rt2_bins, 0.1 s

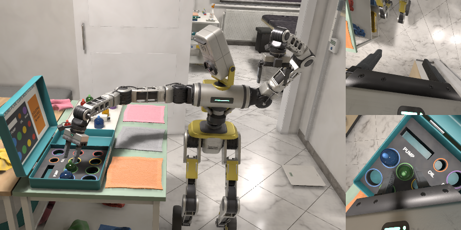R 452 -703 91, 34 -23 -91, -56 -83 0, 52. L 287 184 441, 0 0 -100, 0 100 0, 110. Base. Camera 1758 -276 955, -90 1 -43, -1 100 5

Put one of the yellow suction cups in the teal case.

0 121 127 134 128 128 119 122 128 128 128 128 128 128 0 128 128 128
